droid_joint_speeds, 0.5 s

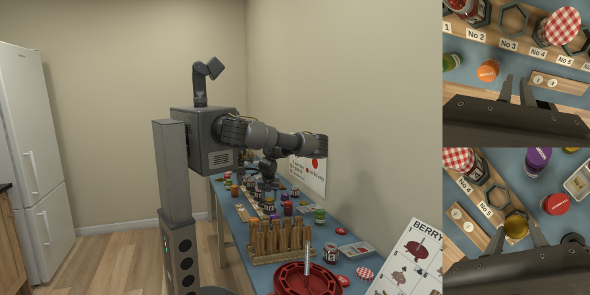R joints 76 15 -107 121 -71 -35 -32, 386 -70 98, 18 17 -97, 70 -72 0, 48. L joints 89 22 -122 127 -64 -19 -7, 360 180 113, 0 0 -100, -30 -95 0, 16. Torso joints 818. Base. Camera -448 -1095 692, 46 86 -22, 87 -49 -5

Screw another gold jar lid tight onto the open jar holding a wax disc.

[0.36, -0.59, -0.52, -0.11, 0.00, 0.24, 2.41, 0.67, 0.00, -0.01, 0.00, 0.00, 0.00, 0.00, 0.00, 0.85, 0.000, 0.000, 0.000, 0.000]
